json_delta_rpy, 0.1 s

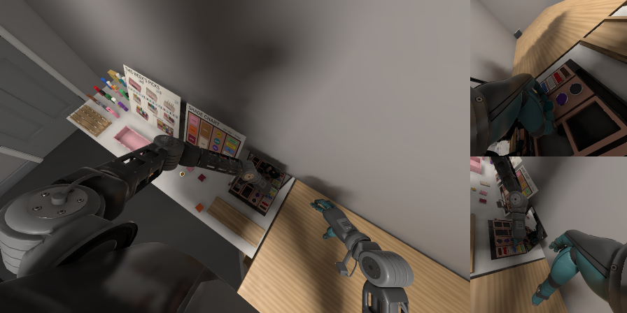R 379 -233 264, 0 1 -100, 70 71 1, 96, tips 15 -12 123, 21 106 124, 4 106 125, -13 107 122. L 407 -4 6, 9 1 -100, -2 100 1, 12, tips 17 -28 107, 18 -65 108, 7 -45 63, -10 -43 55. Base. Head 35 69. Camera 206 32 897, 30 21 -93, 57 -82 0

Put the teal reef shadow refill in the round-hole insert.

{"left": {"thumb": {"thumb_x": 0.1, "thumb_y": 2.1, "thumb_z": 1.1}, "index": {"index_x": 0.1, "index_y": -2.9, "index_z": 0.7}}}
